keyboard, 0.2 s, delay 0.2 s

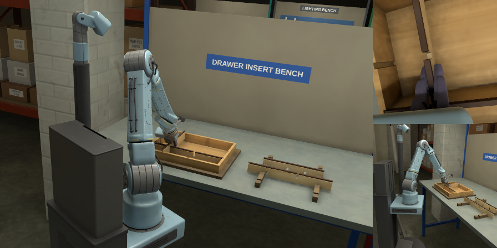R -11 706 1622, 22 83 52, 92 0 -38, 7. Base. Camera 1631, 2 35 94, 100 -6 0

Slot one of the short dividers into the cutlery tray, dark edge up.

> f4 x7
